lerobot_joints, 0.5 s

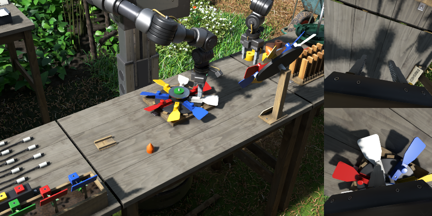R joints 81 -15 -115 84 -67 -6 -37, 401 76 74, 1 0 -100, 73 -69 1, 0. L joints 98 65 -124 130 -66 -15 -110, 347 400 146, 1 0 -100, 99 15 1, 64. Torso joints 883. Base. Camera 1664 -813 1119, -71 38 -59, 48 88 0
{"right_j1.pos": 81.5, "right_j2.pos": -14.9, "right_j3.pos": -114.6, "right_j4.pos": 83.8, "right_j5.pos": -67.1, "right_j6.pos": -6.1, "right_j7.pos": -37.4, "right_grip.pos": 0, "left_j1.pos": 97.6, "left_j2.pos": 64.8, "left_j3.pos": -124.0, "left_j4.pos": 129.7, "left_j5.pos": -66.4, "left_j6.pos": -14.6, "left_j7.pos": -110.3, "left_grip.pos": 59, "t1.pos": 883.1, "forward.pos": 0.0, "left.pos": 0.0, "turn_left.pos": 0.0}

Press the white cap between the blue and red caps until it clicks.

{"right_j1.pos": 82.9, "right_j2.pos": -14.9, "right_j3.pos": -115.0, "right_j4.pos": 85.5, "right_j5.pos": -66.5, "right_j6.pos": -5.1, "right_j7.pos": -35.9, "right_grip.pos": 36, "left_j1.pos": 98.0, "left_j2.pos": 65.0, "left_j3.pos": -123.9, "left_j4.pos": 130.2, "left_j5.pos": -66.8, "left_j6.pos": -14.5, "left_j7.pos": -110.0, "left_grip.pos": 59, "t1.pos": 881.5, "forward.pos": 0.0, "left.pos": 0.0, "turn_left.pos": 0.0}
